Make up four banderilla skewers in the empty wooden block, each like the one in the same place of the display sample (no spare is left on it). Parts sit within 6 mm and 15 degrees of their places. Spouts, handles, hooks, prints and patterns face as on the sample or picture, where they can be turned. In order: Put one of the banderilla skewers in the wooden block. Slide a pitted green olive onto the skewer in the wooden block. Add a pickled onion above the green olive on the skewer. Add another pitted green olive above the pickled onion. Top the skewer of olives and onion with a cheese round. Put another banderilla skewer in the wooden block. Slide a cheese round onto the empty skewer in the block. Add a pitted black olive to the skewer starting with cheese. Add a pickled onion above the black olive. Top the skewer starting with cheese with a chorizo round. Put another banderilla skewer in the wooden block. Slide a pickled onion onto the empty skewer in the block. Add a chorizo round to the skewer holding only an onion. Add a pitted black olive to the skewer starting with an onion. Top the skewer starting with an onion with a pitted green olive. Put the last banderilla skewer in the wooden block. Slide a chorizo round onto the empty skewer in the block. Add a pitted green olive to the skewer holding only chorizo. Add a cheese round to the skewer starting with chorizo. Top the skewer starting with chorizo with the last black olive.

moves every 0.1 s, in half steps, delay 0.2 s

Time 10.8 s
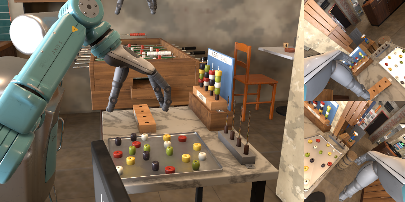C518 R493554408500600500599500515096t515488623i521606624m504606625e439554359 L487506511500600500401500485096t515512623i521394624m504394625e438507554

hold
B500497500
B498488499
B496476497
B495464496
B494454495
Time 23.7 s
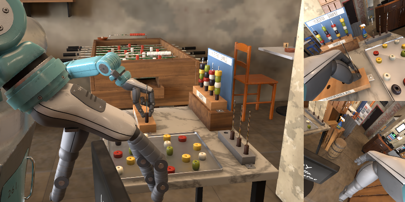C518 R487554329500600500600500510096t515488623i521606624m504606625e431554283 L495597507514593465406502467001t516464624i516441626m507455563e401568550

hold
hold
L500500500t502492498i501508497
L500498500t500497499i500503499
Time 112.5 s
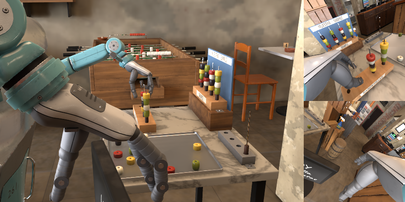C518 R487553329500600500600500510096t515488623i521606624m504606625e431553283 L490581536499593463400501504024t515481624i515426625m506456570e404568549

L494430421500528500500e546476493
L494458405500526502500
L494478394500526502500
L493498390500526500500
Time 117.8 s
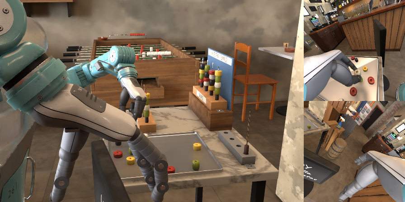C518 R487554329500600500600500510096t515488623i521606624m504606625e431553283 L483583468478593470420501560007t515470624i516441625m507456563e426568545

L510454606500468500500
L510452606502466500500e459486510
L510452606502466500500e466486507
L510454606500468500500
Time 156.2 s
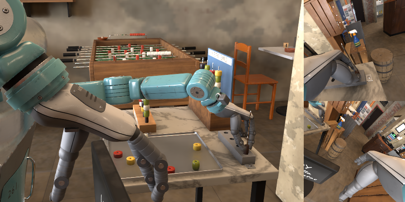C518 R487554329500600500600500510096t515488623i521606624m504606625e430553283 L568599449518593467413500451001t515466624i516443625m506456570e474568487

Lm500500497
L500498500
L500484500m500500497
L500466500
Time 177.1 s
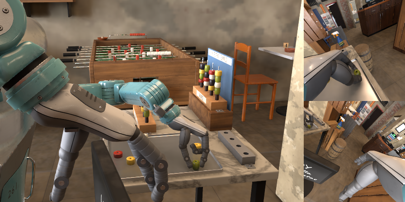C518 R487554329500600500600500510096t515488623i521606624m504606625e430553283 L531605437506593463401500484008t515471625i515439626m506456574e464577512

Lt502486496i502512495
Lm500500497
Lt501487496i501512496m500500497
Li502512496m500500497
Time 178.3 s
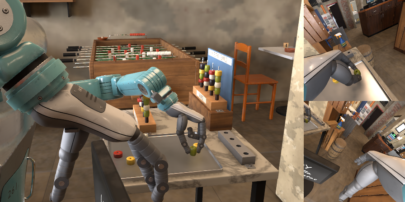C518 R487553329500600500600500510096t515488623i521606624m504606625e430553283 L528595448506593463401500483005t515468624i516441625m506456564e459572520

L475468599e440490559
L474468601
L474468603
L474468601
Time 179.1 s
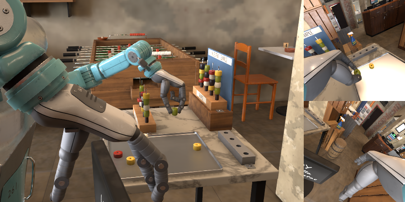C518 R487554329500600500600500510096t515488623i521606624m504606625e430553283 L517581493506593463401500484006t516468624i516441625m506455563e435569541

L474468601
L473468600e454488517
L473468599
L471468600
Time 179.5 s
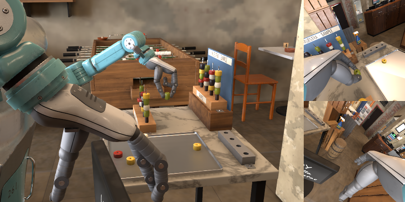C518 R487553329500600500600500510096t515488623i521606624m504606625e430553283 L512575511506593463401500484006t516468624i516441625m506455563e425567545

L467470597
L457470595
L450468590
L444468588
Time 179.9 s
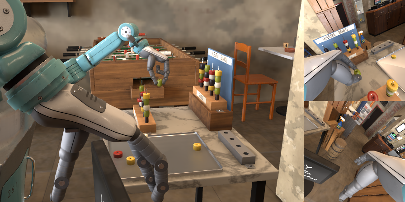C518 R487554329500600500600500510096t515488623i521606624m504606625e430553283 L504568534506593463401500484006t516468624i516441625m506455563e419565547

L439470583
L439478575
L448490563
L464498544
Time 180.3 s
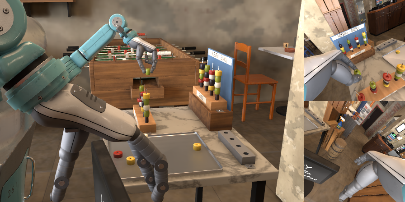C518 R487554329500600500600500510096t515488623i521606624m504606625e430553283 L493563549506593463401500484006t516468624i516441625m506455563e414564548

L483504521
L495506505
hold
hold
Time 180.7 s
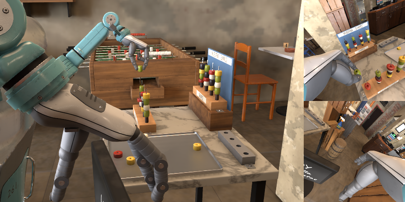C518 R487554329500600500600500510096t515488623i521606624m504606625e430553283 L488563555506593463401500484006t516468624i516441625m506455563e411564548

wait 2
L499504487
L499512477
L498516479t502487496i501512496
L500518492
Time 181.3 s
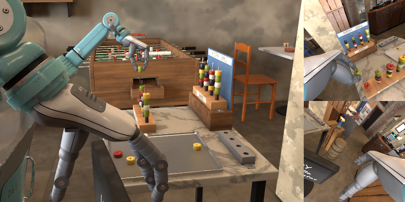C518 R487554329500600500600500510096t515488623i521606624m504606625e430553283 L488564552506593463401500484006t516468624i516441625m506455563e409565549

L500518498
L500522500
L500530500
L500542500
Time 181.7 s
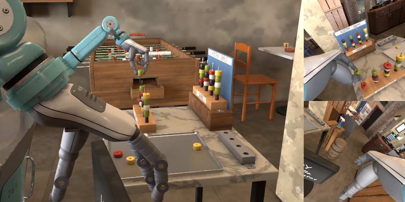C518 R487554329500600500600500510096t515488623i521606624m504606625e430553283 L488567551506593463401500484005t516468624i516441625m506455563e406566549

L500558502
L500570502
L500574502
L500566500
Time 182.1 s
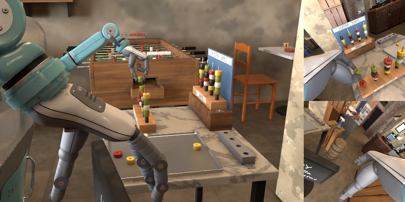C518 R487554329500600500600500510096t515488623i521606624m504606625e430553283 L488579551506593463401500484000t517465623i516444624m506455563e400567549

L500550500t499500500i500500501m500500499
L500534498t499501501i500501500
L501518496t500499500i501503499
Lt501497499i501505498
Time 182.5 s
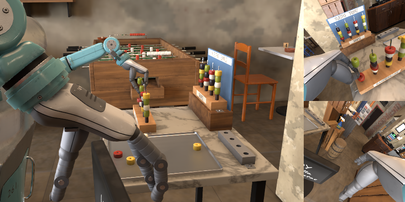C518 R487553329500600500600500510096t515488623i521606624m504606625e430553283 L488589552506593463401500483000t516459621i517449623m506455563e395567549

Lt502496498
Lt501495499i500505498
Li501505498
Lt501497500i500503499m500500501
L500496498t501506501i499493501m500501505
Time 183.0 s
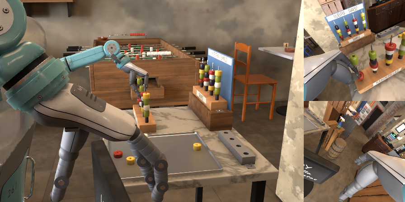C518 R487553329500600500600500510096t515488623i521606624m504606625e430553283 L488590552506593463401500484000t514459622i517451623m506455562e395567549

Lt501516502i498481503m500502509
L500496498t501519502i498478502m500501506
Li499485501
Lm500500502
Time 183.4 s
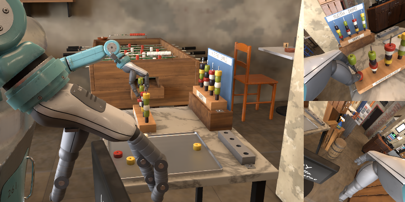C518 R487554329500600500600500510096t515488623i521606624m504606625e430553283 L488590551506593463401500484016t515475624i515431625m506457570e395567549

hold
Lm500500504
hold
L500496500
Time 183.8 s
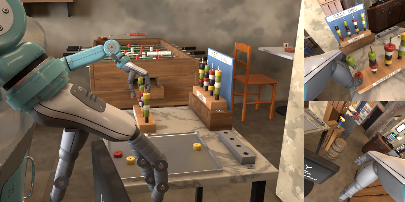C518 R487554329500600500600500510096t515488623i521606624m504606625e430553283 L488590551506593463401500484022t515479624i515428625m507457572e395567549

L500480500
L500462500
L498448500
L498442500
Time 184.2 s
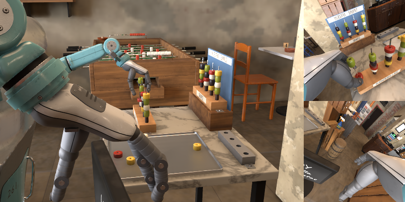C518 R487554329500600500600500510096t515488623i521606624m504606625e430553283 L488586552506593463401500484022t515479624i515428625m507457574e396567549

L498446502
L498458500
L498476500
hold
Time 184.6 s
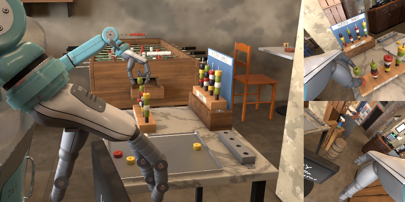C518 R487554329500600500600500510096t515488623i521606624m504606625e430553283 L488575552506593463401500484022t515479624i515428625m507457574e401567549

hold
hold
hold
hold
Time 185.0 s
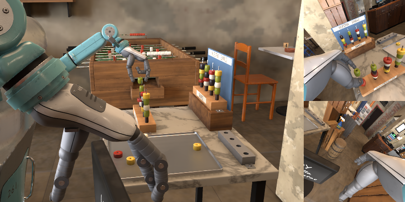C518 R487554329500600500600500510096t515488623i521606624m504606625e430553283 L487574552506593463401500484022t515479624i515428625m507457574e402567549

L502500498t500498500i500501500
L503500497t500495500i500504500
hold
Lt500496500i500504500
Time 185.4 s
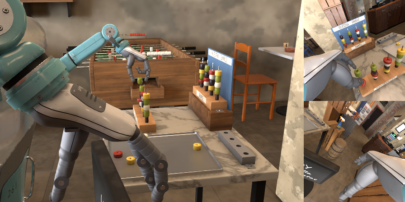C518 R487554329500600500600500510096t515488623i521606624m504606625e430553283 L488574551506593463401500484019t515477624i515429625m507457574e402567549

Lt500496500i500504500
Li500504500
Lt500496500i500504500
Lt500496500i500504500
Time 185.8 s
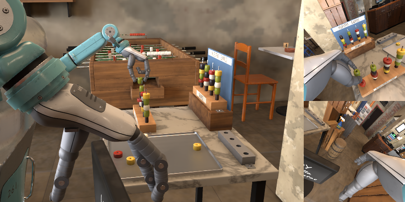C518 R487554329500600500600500510096t515488623i521606624m504606625e430553283 L488574551506593463401500484012t515472624i515434625m507457574e402567549

Lt500496500i500504500
Lt500496500i500504500
Lt500498499i500502499
Lt500494498i501507498m500500498
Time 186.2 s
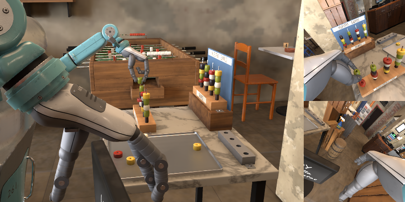C518 R487554329500600500600500510096t515488623i521606624m504606625e430553283 L488574551506593463401500484007t516469625i515437626m507457574e402567549

Lt501489496i502511496m500500497
Lt501488496i502511496m500500497
Li502511497m500500497
Lm500500497
Li501511497m500500497
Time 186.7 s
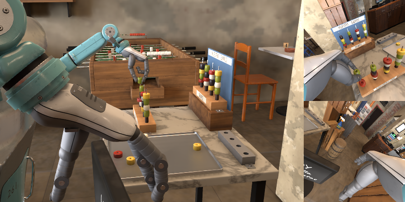C518 R487554329500600500600500510096t515488623i521606624m504606625e430553283 L488574551506593463401500484004t516467624i516439625m507456571e402567549

Lm500500497
hold
Li502511496m500500497
L500504500
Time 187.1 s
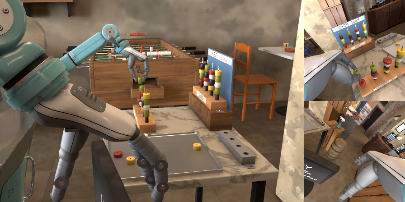C518 R487554329500600500600500510096t515488623i521606624m504606625e430553283 L488574551506593463401500484004t516467623i515439625m507456567e402567549

L500514500t501489497m500500497
L500530500
L500550500
L500560500m500499499
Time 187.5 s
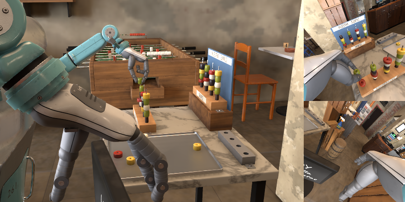C518 R487554329500600500600500510096t515488623i521606624m504606625e430553283 L488577551506593463401500483004t516467624i516440625m507456564e400567549

L500562502
L500554500
L500542500
L500526500
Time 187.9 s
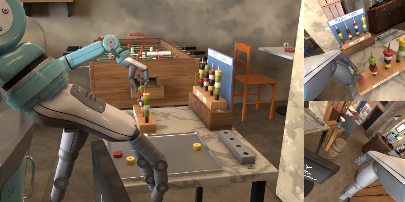C518 R487554329500600500600500510096t515488623i521606624m504606625e430553283 L488587551506593463401500484005t516467624i516440625m507455563e395567549

hold
hold
hold
Lt500494499i501505499
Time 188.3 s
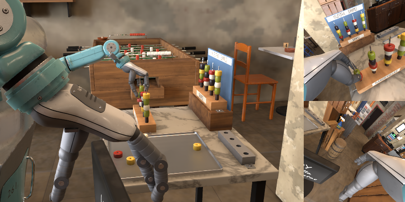C518 R487554329500600500600500510096t515488623i521606624m504606625e430553283 L488590551506593463401500484005t516467624i516440625m507455563e394567549

L500502500t500500499i500501500
L500500500t500501500i500499500
Lt500502500i500499500
L500498500t500502500i500498500
L500492500t500502500i500498500
L500472500500502500500t500509500i500491500m500502503
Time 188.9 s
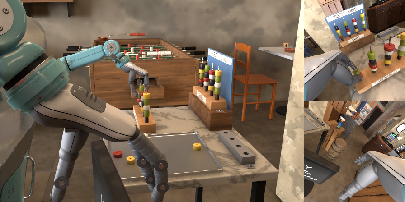C518 R487554329500600500600500510096t515488623i521606624m504606625e430553283 L488590551506593463401500484009t516470624i516437625m507455563e395567549

L500448500t500511500i500488500m500502507
L497422495500506500500i499490500m500502507
L495406487500510500500t499505500m499500506
L483406464500512500500m499499505
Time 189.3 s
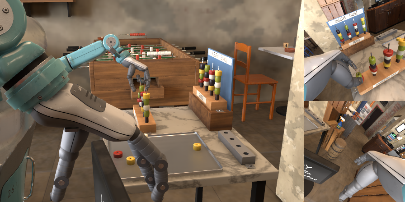C518 R487553329500600500600500510096t515488623i521606624m504606625e430553283 L487580551505593463401500486023t516480624i516426625m507458569e399567549

L472420439500512500500i500499500
L463448416500512500500
L459478403500512500500
L465502394500512500500
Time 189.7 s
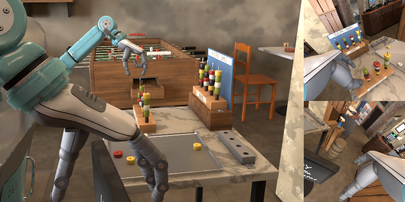C518 R487554329500600500600500510096t515488623i521606624m504606625e430553283 L481563537502593463400500495027t515482624i515424625m506457574e403566549

L479516389498512500500
L493530388498512502500
L503538390498512502500
L511544392498512502500
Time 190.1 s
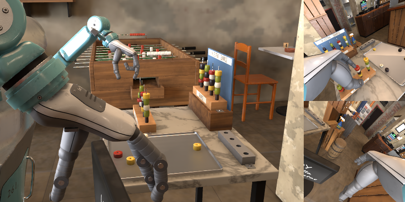C518 R487554329500600500600500510096t515488623i521606624m504606625e430553283 L477566517499593463400500502027t515482624i515424625m506457574e397566549

L516546395498512500500
L518548395498512500500
L518546395498512500500e549506500
L516546395498510500500
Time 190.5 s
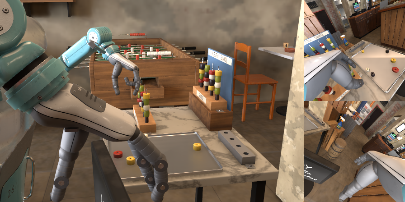C518 R487554329500600500600500510096t515488623i521606624m504606625e430553283 L479575495496593463401500510027t515482624i515424625m506457574e404567549

L516544395500510500500
L516546395500512500500
L518546397498512500500
L518548397498512500500
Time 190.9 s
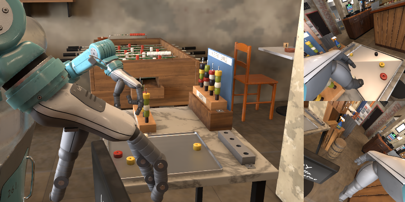C518 R487554329500600500600500510096t515488623i521606624m504606625e430553283 L483586471492593464402500520027t515482624i515424625m506457574e419570547

L515548399500510500500
L514548415500508500500
L509542437498506498500
L505528466
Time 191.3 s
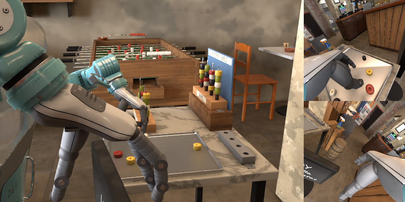C518 R487554329500600500600500510096t515488623i521606624m504606625e430553283 L486596451490593464404499526027t515482624i515424625m506457574e437575539

L503514486
hold
L500502500
hold
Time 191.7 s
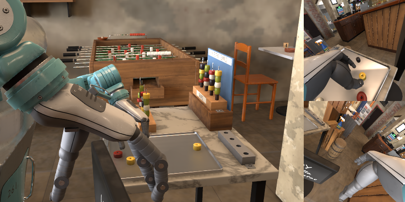C518 R487553329500600500600500510096t515488623i521606624m504606625e430553283 L486598448490593464404500527027t515482624i515424625m506457574e440577537

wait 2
L497508493t500496500i500504500
L497518487
L495528485t500496500i500504500
L496530489t500496500i500504500e500508500
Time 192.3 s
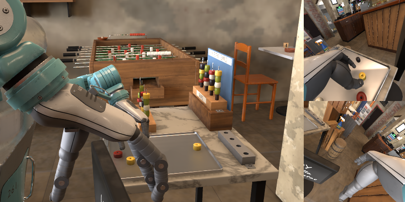C518 R487554329500600500600500510096t515488623i521606624m504606625e430553283 L486600448490593464404500527024t515480624i515426625m506457574e440578537

L497526495i500504500
L500520500t500497500i500504500
Lt500497500i500504500
Li500504500
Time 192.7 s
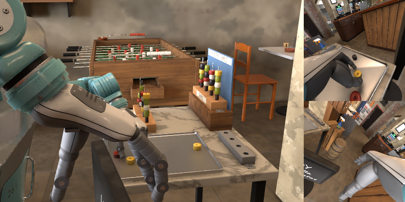C518 R487554329500600500600500510096t515488623i521606624m504606625e430553283 L485605446490593464404500527018t515476624i515430625m506457574e440580537

Lt500497500i500504500
Lt500497500i500504500
Lt500497500i500504500
Lt500497500i500505500
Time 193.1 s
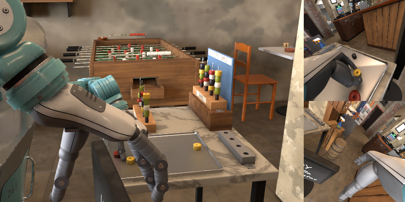C518 R487554329500600500600500510096t515488623i521606624m504606625e430553283 L485606446490593464404500527012t515473624i516435625m506457574e440580537

Lt500499500i500502499
Lt501493499i501507498m500500499
Lt501488497i502512496m500500497
Lt501486496i502513496
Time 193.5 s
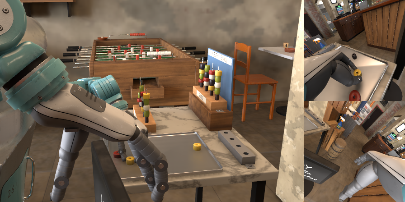C518 R487554329500600500600500510096t515488623i521606624m504606625e430553283 L485606446490593464404500527010t515472624i516437625m506457574e440580537

Lt501485496i502514496m500500497
L500490502m500500497
L499470504m500500497
L501450523500496500500m500500497
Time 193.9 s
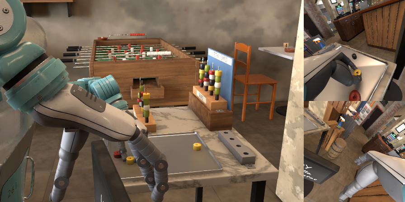C518 R487554329500600500600500510096t515488623i521606624m504606625e430553283 L485605446490593464404500527008t515470624i516439625m506456570e440580537

L502440549500494500500
L501436574500492502500m500500497
L500438586500492502500
L501440590502490500500m500500497
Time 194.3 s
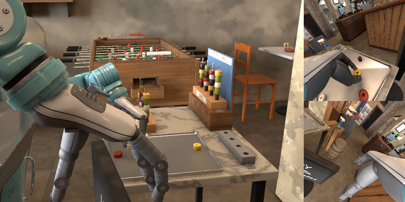C518 R487554329500600500600500510096t515488623i521606624m504606625e430553283 L485594455491593463403500523008t515470624i516439625m506456567e434574541

L501442590502490500500
L501442592500490500500
L503442593500492500500m500499499
L503444593500492500500
